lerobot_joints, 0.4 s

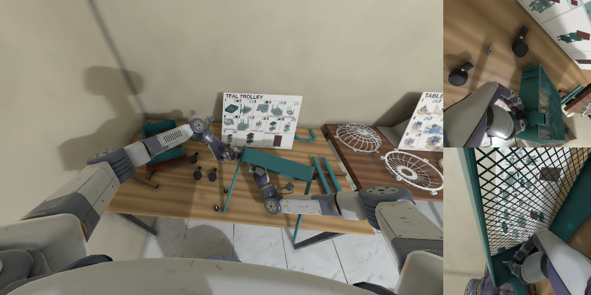R joints 53 36 -115 87 -81 -69 -95, 538 -76 135, 37 81 45, 92 -28 -26, 0, tips 15 39 124, 16 53 126, 6 44 65, -10 43 58, -21 41 52. L joints 59 24 -74 67 117 -66 96, 552 -34 147, -30 -95 0, -1 1 100, 14, tips 15 -32 124, 24 -61 125, 6 -61 125, -9 -41 58, -21 -40 53. Torso joints 690. Base. Head 5 49. Camera 127 7 678, 65 5 -76, 8 -100 0
{"right_j1.pos": 52.6, "right_j2.pos": 35.7, "right_j3.pos": -115.3, "right_j4.pos": 86.9, "right_j5.pos": -80.6, "right_j6.pos": -69.0, "right_j7.pos": -94.6, "right_grip.pos": 0, "right_thumb_x.pos": 14.8, "right_thumb_y.pos": 39.1, "right_thumb_z.pos": 123.7, "right_index_x.pos": 16.3, "right_index_y.pos": 53.2, "right_index_z.pos": 126.1, "right_middle_x.pos": 6.3, "right_middle_y.pos": 44.2, "right_middle_z.pos": 65.0, "right_ring_x.pos": -9.8, "right_ring_y.pos": 42.7, "right_ring_z.pos": 57.6, "right_little_x.pos": -21.2, "right_little_y.pos": 41.4, "right_little_z.pos": 52.3, "left_j1.pos": 58.7, "left_j2.pos": 24.4, "left_j3.pos": -74.0, "left_j4.pos": 66.8, "left_j5.pos": 116.6, "left_j6.pos": -65.7, "left_j7.pos": 96.2, "left_grip.pos": 15, "left_thumb_x.pos": 15.3, "left_thumb_y.pos": -31.6, "left_thumb_z.pos": 124.3, "left_index_x.pos": 23.7, "left_index_y.pos": -60.7, "left_index_z.pos": 125.4, "left_middle_x.pos": 6.3, "left_middle_y.pos": -61.0, "left_middle_z.pos": 124.9, "left_ring_x.pos": -9.4, "left_ring_y.pos": -40.9, "left_ring_z.pos": 57.7, "left_little_x.pos": -20.9, "left_little_y.pos": -39.6, "left_little_z.pos": 52.6, "t1.pos": 690.1, "forward.pos": 0.0, "left.pos": 0.0, "turn_left.pos": 0.0, "pan.pos": 4.7, "tilt.pos": 49.2}

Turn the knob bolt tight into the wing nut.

{"right_j1.pos": 52.5, "right_j2.pos": 35.7, "right_j3.pos": -115.3, "right_j4.pos": 86.9, "right_j5.pos": -80.7, "right_j6.pos": -69.0, "right_j7.pos": -94.6, "right_grip.pos": 0, "right_thumb_x.pos": 17.7, "right_thumb_y.pos": 47.1, "right_thumb_z.pos": 120.8, "right_index_x.pos": 18.3, "right_index_y.pos": 42.0, "right_index_z.pos": 122.1, "right_middle_x.pos": 6.3, "right_middle_y.pos": 44.1, "right_middle_z.pos": 65.1, "right_ring_x.pos": -9.9, "right_ring_y.pos": 42.8, "right_ring_z.pos": 56.9, "right_little_x.pos": -21.4, "right_little_y.pos": 41.3, "right_little_z.pos": 51.7, "left_j1.pos": 42.1, "left_j2.pos": 30.1, "left_j3.pos": -61.5, "left_j4.pos": 80.8, "left_j5.pos": 110.3, "left_j6.pos": -37.6, "left_j7.pos": 55.8, "left_grip.pos": 0, "left_thumb_x.pos": 16.0, "left_thumb_y.pos": -44.2, "left_thumb_z.pos": 120.6, "left_index_x.pos": 22.6, "left_index_y.pos": -54.4, "left_index_z.pos": 123.4, "left_middle_x.pos": 5.8, "left_middle_y.pos": -56.6, "left_middle_z.pos": 122.8, "left_ring_x.pos": -10.0, "left_ring_y.pos": -43.5, "left_ring_z.pos": 55.7, "left_little_x.pos": -21.3, "left_little_y.pos": -41.5, "left_little_z.pos": 50.9, "t1.pos": 690.2, "forward.pos": 0.0, "left.pos": 0.0, "turn_left.pos": 0.0, "pan.pos": 4.7, "tilt.pos": 49.2}
